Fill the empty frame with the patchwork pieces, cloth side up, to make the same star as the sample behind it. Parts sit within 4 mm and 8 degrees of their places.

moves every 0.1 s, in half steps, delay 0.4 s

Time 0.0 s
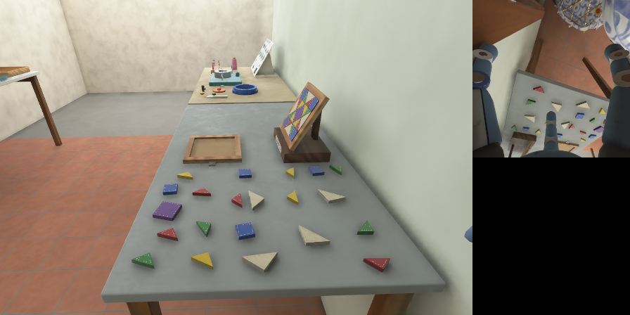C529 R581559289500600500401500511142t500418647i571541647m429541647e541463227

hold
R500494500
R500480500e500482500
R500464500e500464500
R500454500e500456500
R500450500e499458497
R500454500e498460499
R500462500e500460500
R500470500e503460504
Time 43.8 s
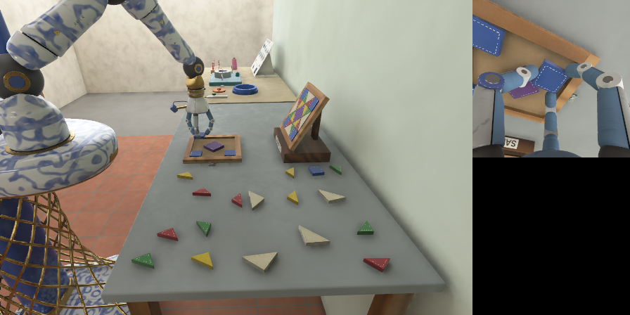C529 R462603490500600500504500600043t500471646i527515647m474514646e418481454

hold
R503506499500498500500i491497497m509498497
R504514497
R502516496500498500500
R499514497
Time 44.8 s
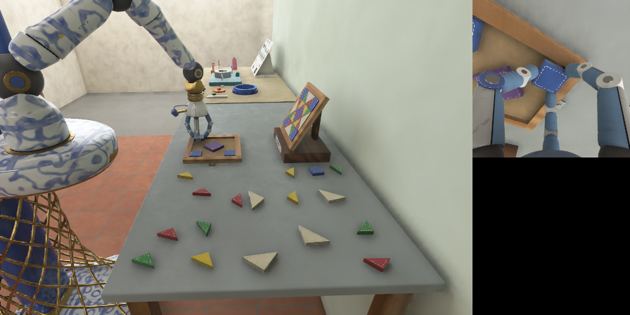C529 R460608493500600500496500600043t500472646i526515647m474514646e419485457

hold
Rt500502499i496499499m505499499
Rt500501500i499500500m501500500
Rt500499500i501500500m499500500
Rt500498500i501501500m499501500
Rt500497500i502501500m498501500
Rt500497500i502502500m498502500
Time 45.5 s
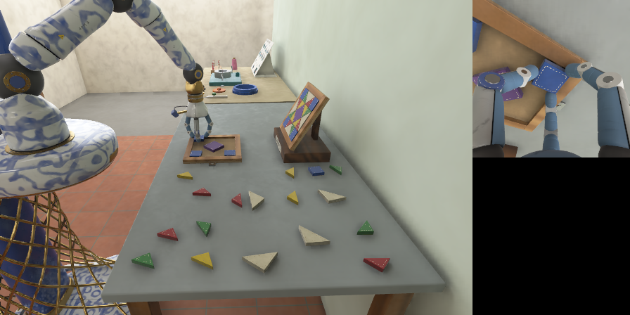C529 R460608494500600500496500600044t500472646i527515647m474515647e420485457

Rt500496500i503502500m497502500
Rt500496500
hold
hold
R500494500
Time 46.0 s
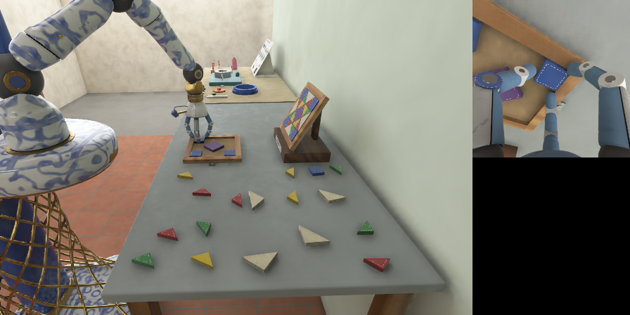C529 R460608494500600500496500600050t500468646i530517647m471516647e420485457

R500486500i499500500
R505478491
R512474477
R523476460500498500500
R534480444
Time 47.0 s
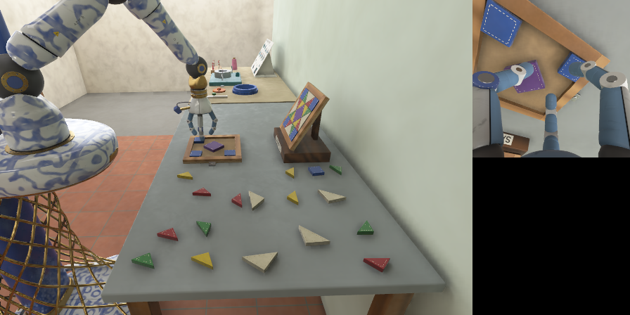C529 R467601483500600501495499600055t500465646i531518647m469517647e421480451

R552500410500498500500
R554500411500498500500
R554500411e522512458
R547500419498498499500
R541500431499496497500
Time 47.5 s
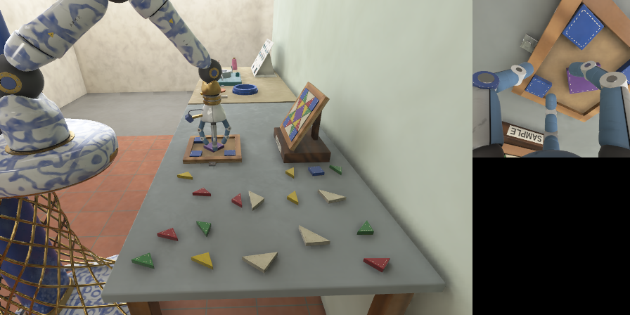C529 R481601459500600500492500600055t500465646i531518647m469517647e428480437

R530502448
R518506466
R508506484
hold
hold
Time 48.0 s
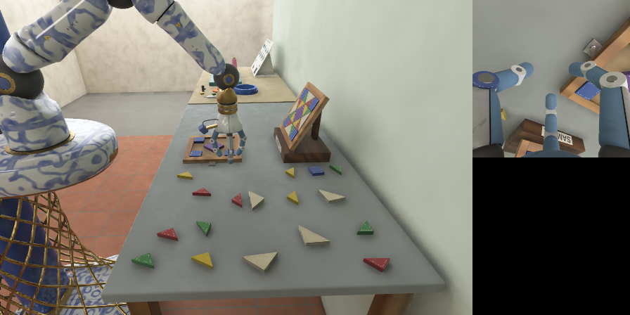C529 R494601438501600501489499599055t500464646i531518647m469517647e435484425

R500500500
hold
B502500500
B507500500
B515499501
B523499501
B530499501
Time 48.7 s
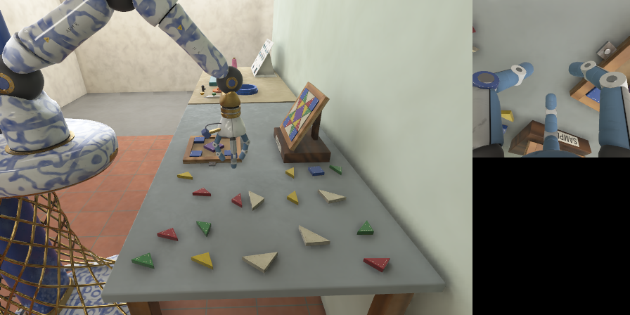C529 R496602435501600500489500599055t500464646i531518647m469517647e436485422

B534499501
B537499501
B538499501
B537499501
B535499501
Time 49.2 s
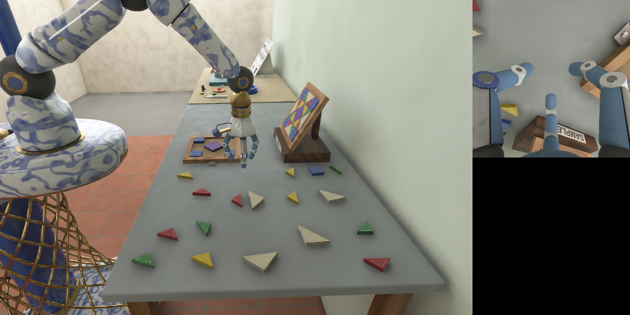C529 R506602435501600500489500599055t500464646i531518647m469517647e446485422

B530499500
B524499500
B517500501
B509500501
hold
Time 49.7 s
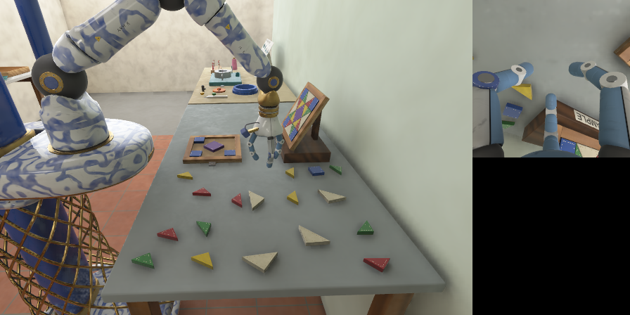C529 R526602435501600500489500599055t500464646i531518647m469517647e466485422

hold
hold
hold
R512494490
R526490480
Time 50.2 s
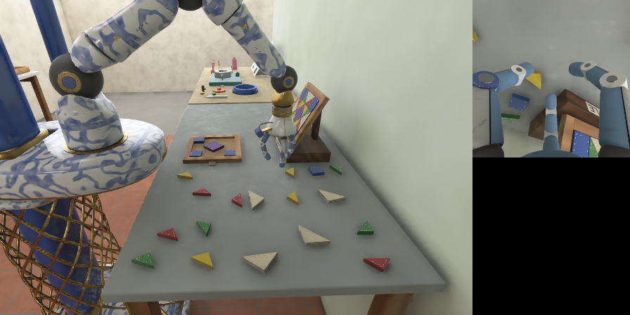C529 R534602435501600500489500599055t500464646i531518647m469517647e474485422

R549494472
R568500470
R584500486
R593500504
R585500520
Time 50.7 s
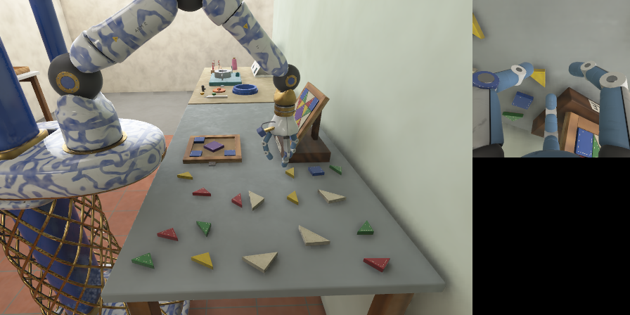C529 R537601433501600500489500599055t500464646i531518647m469517647e475486421

R569502528
R546506524
R527508514
R512504507
hold
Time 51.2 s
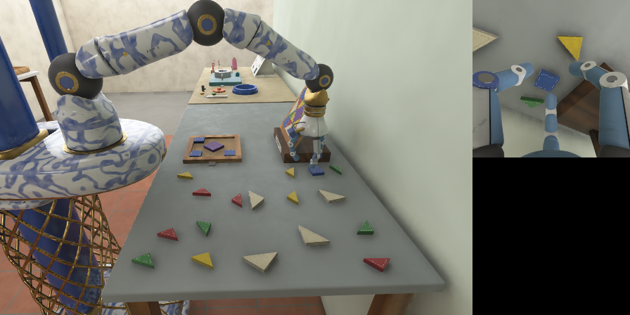C529 R559601431500600500489500599055t500464646i530518647m469517647e484506420

R502500501
hold
R500502500
R501518498500496500500
R502534496498492499500
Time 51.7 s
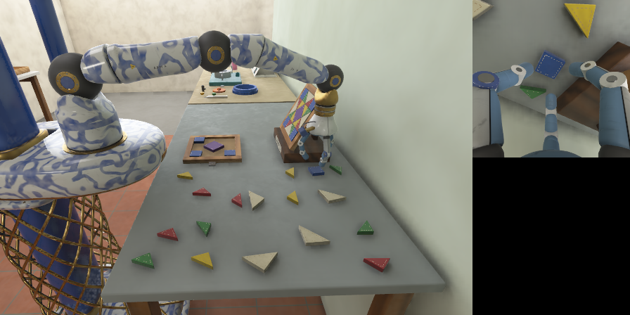C529 R565602435501600500489500599055t500464646i530518647m469517647e487519422

R502538496
R501532498501498498500
R500526500
R500516500
R500508500
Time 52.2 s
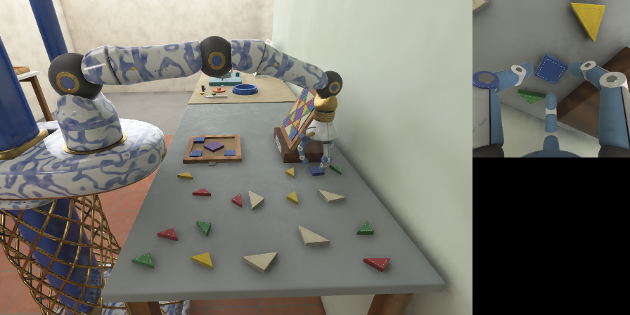C529 R566607434501600500485500599055t500464646i530518647m469517647e487522422

hold
hold
hold
Rt500505501i494497500m505497500
Rt500511501i490494500m510495500
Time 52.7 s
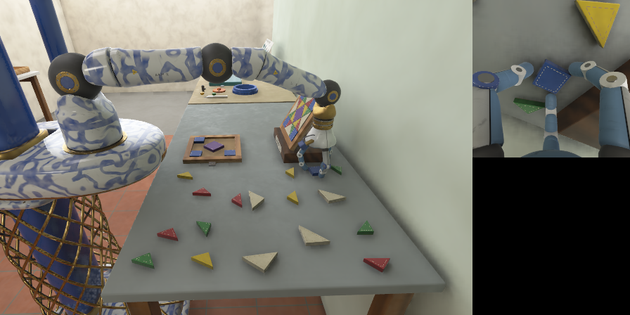C529 R566612434502600500485500599055t500464646i530518647m469517647e488526422

Rt500502500i496497499m504498499
Rt500503498i493496497m507496497
Rt500502498m507497497
hold
R500496500t500503499
R500490500
R490482497
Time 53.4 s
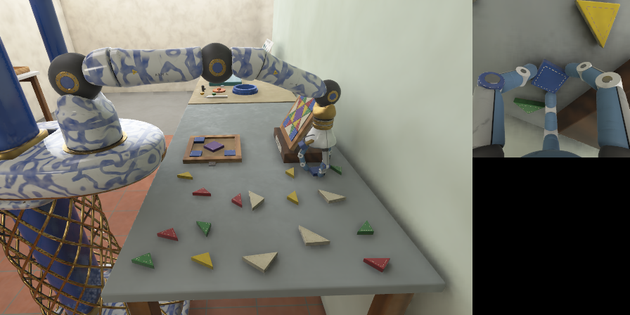C529 R566612434502600500485500599045t500470647i527514647m473514647e488526422

R474472493500502500500m507498498
R455464487
R432462482499504502500
R415466477
R402474475501502503500
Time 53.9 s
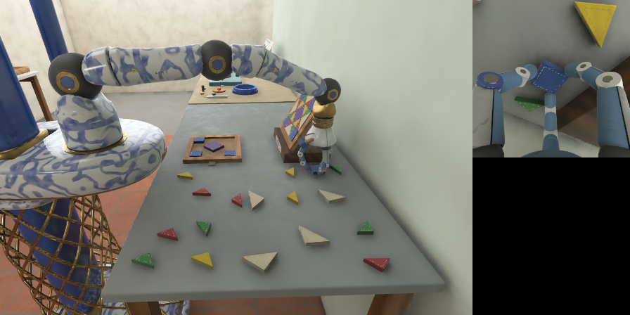C529 R565611434502600500485500599044t500470646i526514646m473514646e487523421

R395484481501502503500i493498498
R393492489499504502500
R394498503e455436512
R398500525501502503500e458450523
R408500546500504504500
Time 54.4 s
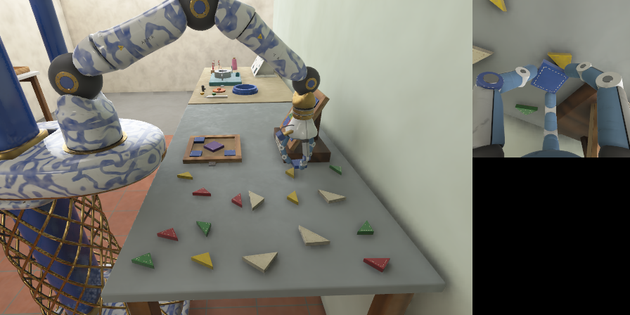C529 R546602429502600500488500599044t500470646i526514646m473514646e479492418

R420500566
R438500583499502502500
R458500596499502502500
R473500603501504503500
R477500603
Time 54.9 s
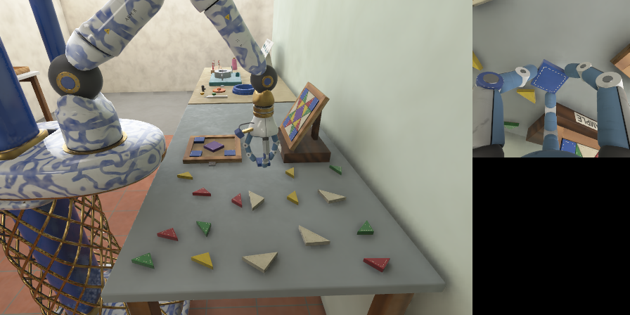C529 R518601433502600500491500600044t500470646i526514646m473514646e466475422

R473500603
R471500602500502500500t500502499
R467502600500504500500
R463502600502504501500
R463504591m508499498
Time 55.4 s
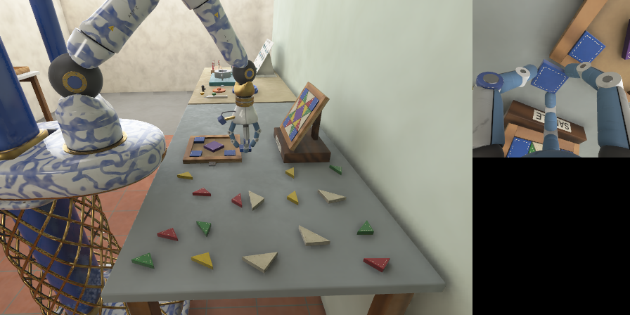C529 R506601459501600500493500600044t500470646i526514646m473514646e460474437

R467510575500502500500e479518548
R475514557500502500500e484516539
R483512536502502501500m507498498e492512523
R492508516
hold
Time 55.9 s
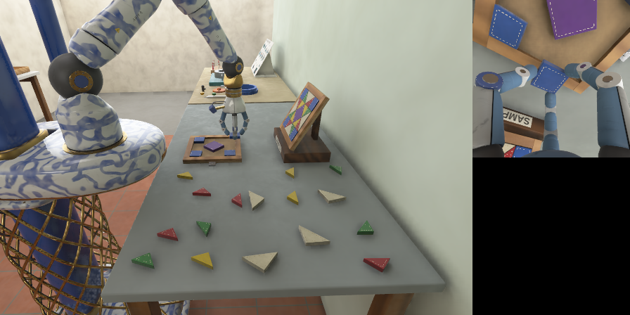C529 R496602486500600500496500600044t500470646i526514646m473514646e455478452

R500500500
R500500500
hold
R499504497
R497512496501500498500
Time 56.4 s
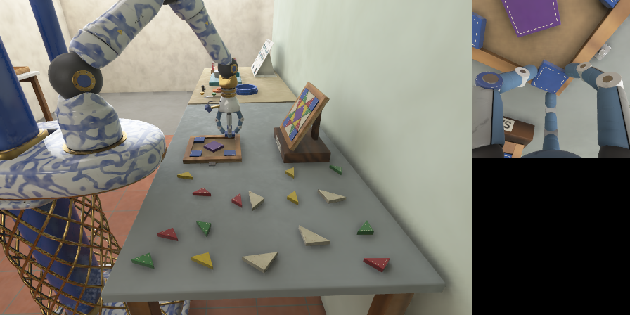C529 R492604495500600500497500600044t500470646i526514646m474514646e452481458

R497516496502500496500
R499514497t500502500
R500510500i492498498
R502508501
hold
hold
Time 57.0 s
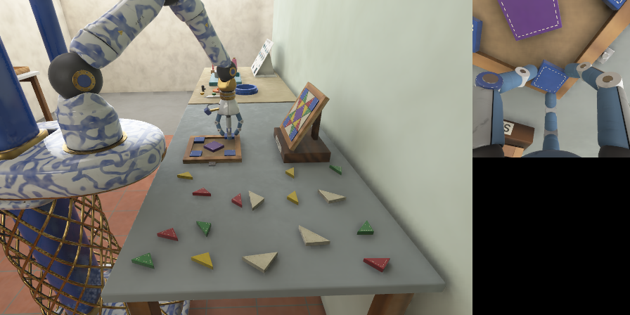C529 R492607494501600501497499600044t500470646i526514646m474514646e453481458

hold
Rt500501500i496499499m504499499
Rt500499500i499500500m501500500
Ri501501500m499501500
Rt500498500i501501500m499501500
Rt500498500i502501500m498501500
Rt500497500i502501500m498501500
Ri502501500m498501500
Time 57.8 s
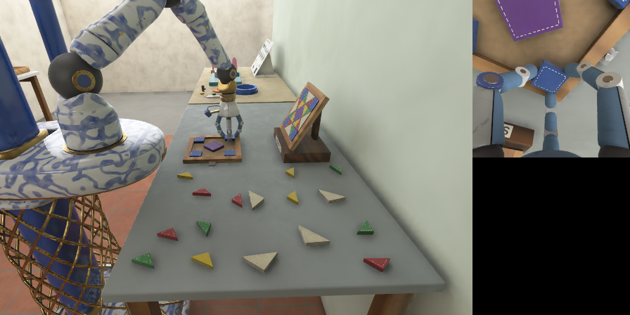C529 R492608494501600501497499600045t500470646i527514647m473514646e453483459

Rt500498500i502502500m498502500
Rt500498500
hold
R500496500
R500488500
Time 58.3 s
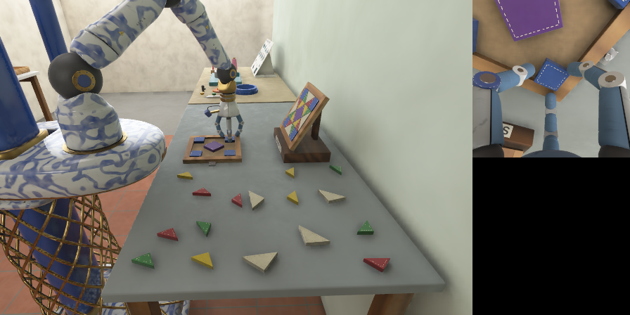C529 R492608494501600501497499600053t500466646i530517647m470517647e453483459

R500480500
R498474499
R498476499
R500480500
R500486500
hold
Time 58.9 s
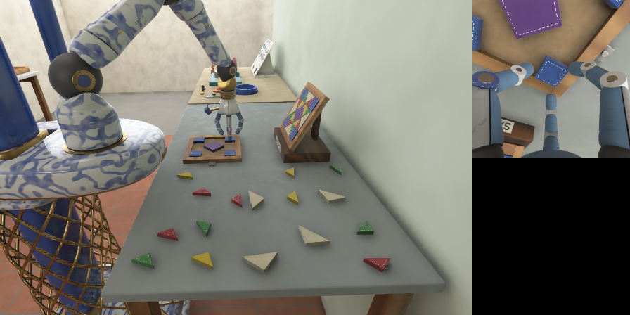C529 R492605494501600501497499600055t500465646i531517647m469517647e452481458

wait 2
Rt500498501i502502500m498501500
Rt500486504i511507503m489507503
Rt500474504i526515503m474515503
Rt500462500i533519500m466520500
Rt500469497i529517497m471517497
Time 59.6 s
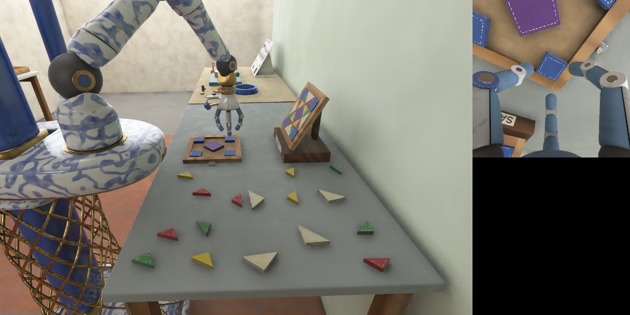C529 R492602494501600501497499600055t500465646i531517647m469517647e451478457

Ri517510496
Rt500490498
Rt500495499
hold
R502500492500506500500t500512500i496497500m505497500
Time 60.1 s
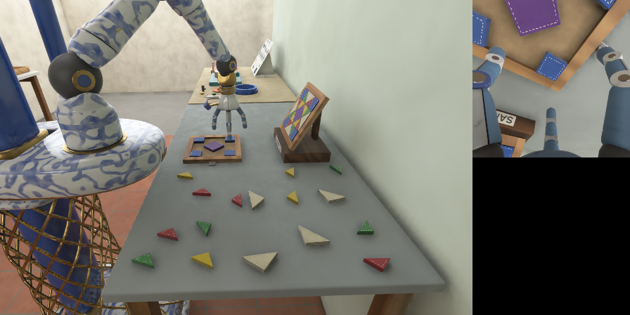C529 R492602494501600501497499600138t500423648i567538648m433539648e451478457

R508500477502514501500t500513500i491495500m510495500
R515500458502524501500t500511499i490494499m509495499
R521502439500530500500t500507499i491495499m509495499
R524504420499534502500t500506500i490495500m509495500
R530502405499536502500t500505500i489494500m510494500
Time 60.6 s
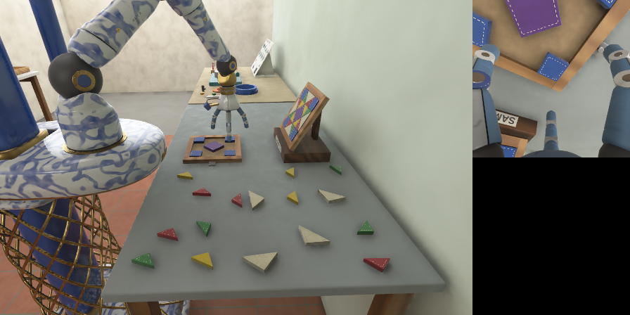C529 R492602493501600501501499600139t500424648i568539647m432539647e451478456

R534502398500536500500t500505500i489494500m510494500
R535502396500534500500t500506500i490494500m510494500
R535504396499534502500t500507500i489494500m510494500
R535504396499536502500t500508500i489494498m510494499
R534502398500536500500t500509500i490494494m510494495
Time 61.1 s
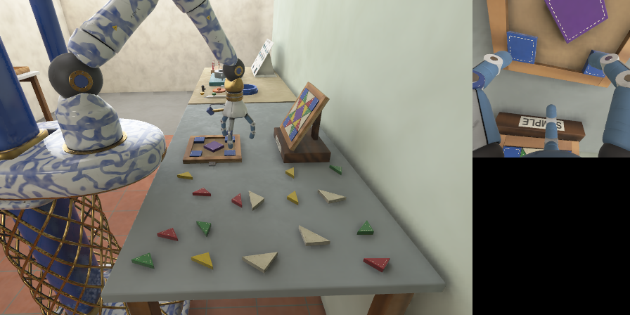C529 R499602473501600501531499595107t500436647i551530646m448530647e455476449

R534502398500534500500t500509500i490494490m510494491e521502461
R535502399500534500500t500509500i489494489m511494488e521508464
R537504400498536499500t500510496i491495492m510494491e523512460
R538504398497536501500t500511491i497498496m504498495
R538502398499534502500t500512488i498498498m503498498
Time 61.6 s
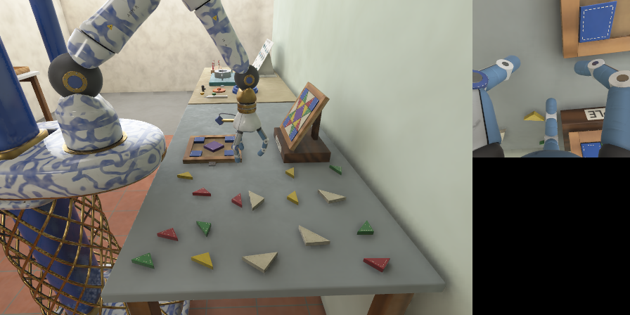C529 R509603444501600501561499579074t500448647i535520643m464521644e461474435

R540502399500534500500t500512490
R539504401498536499500t500507499i496498499m504498499
R537504400498536499500t500496503i499500500m501500500
R539502401500534500500t500498499
R538502398500534500500t500502496
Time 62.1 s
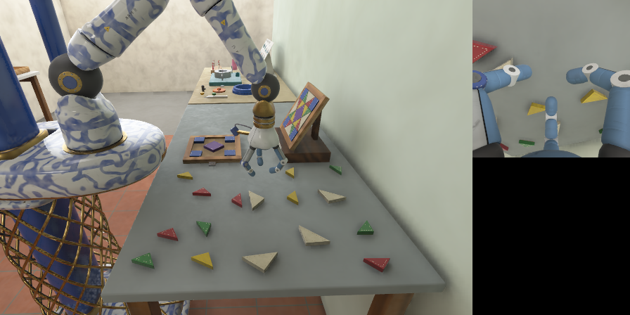C529 R520604416500600501584500555046t500466637i526515633m474515633e468478423

R537500400498534499500t500505496m499500500
R537500400498536499500t500501499i498499499m502498499
R538500398499536497500t500500499i501500500m499500500
R535500408499534497500t500501499e519544460
R530498423500534500500t500502500e517544468
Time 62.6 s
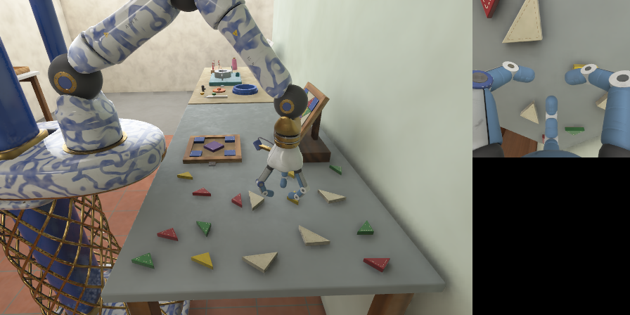C529 R531605388499600501597500524042t500469634i524514632m476514633e475486410

R523502444500530500500
R513508462498522499500
R508508481498512499500
hold
hold
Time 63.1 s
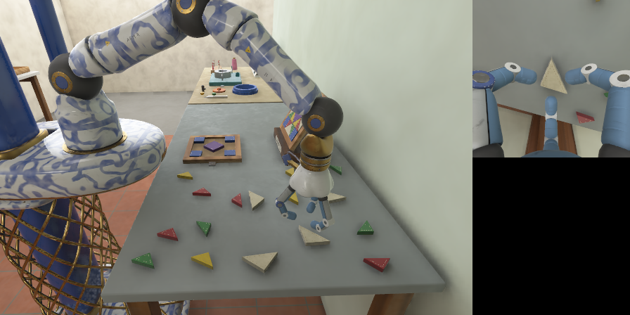C529 R540605364499600501600501490041t500471633i525514632m475514633e481498399

hold
R503516499
R504532500500502500500
R503536499
R500532500
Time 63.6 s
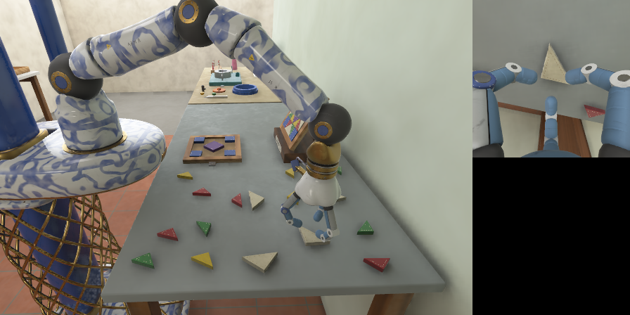C529 R542606360500600500598500482041t500472633i525514632m475514633e482502396

R500524500
R500516500
R500508500
hold
hold
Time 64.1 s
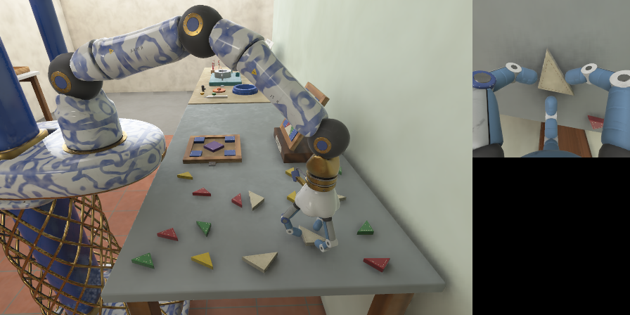C529 R543614360499600500598501481041t500472633i525514632m475514633e484507395

hold
Rt500505500i496498500m504498500
hold
Rt500505500i496498500m504498500
Rt500503500i496498500m504497500
Rt500498500i500500501m504497500
Rt500499499i499499499m502499499
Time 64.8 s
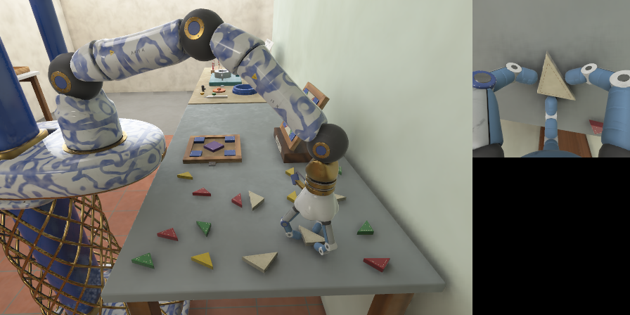C529 R543616360500600500598500481040t500473633i524514632m476514633e484509395

Rt500501498i496498498m503499498
Ri497499498
R500496500t500501499
R500490500
R495482509500504500500
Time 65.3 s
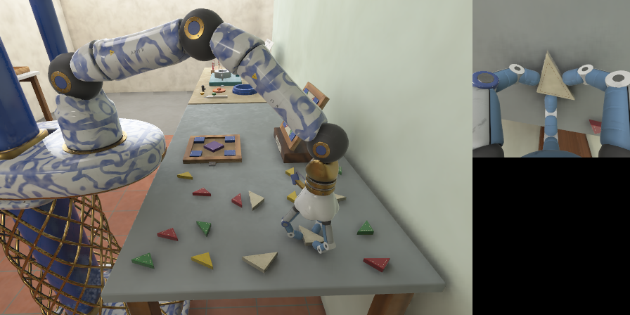C529 R543616360500600500598500481032t500475633i522512633m480511633e484508395

R490472524500508500500
R484464543500512500500t500501500
R476462562500516500500
R467468580500518500500
R463478591500518500500i497499499
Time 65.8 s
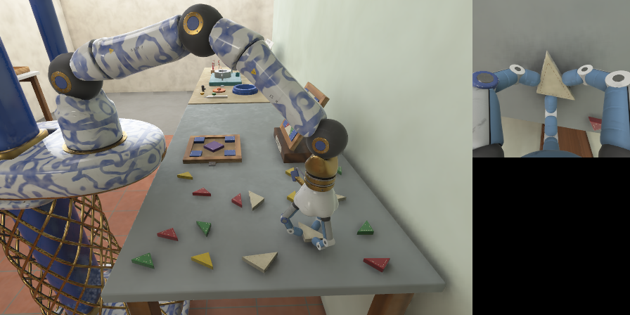C529 R542613362500600500598500479032t500476632i521512632m480511632e484507395

R461488595500518500500
R460496597501518503500i497498498e477468569
R460498597501518503500e477474569
R462500598502518501500e475474564
R460500597502518501500i497499499
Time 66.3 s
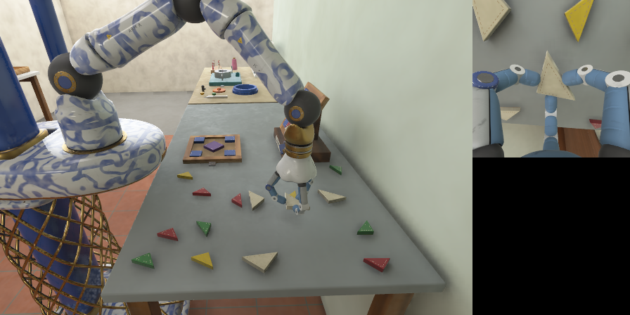C529 R534605382501600500594499465032t500476632i521512632m480511632e479491409

R460500597502518501500m503499498
R462498598500518500500t500502499
R461500599500518500500
R460500597501516503500
R461500595501516503500i496499498
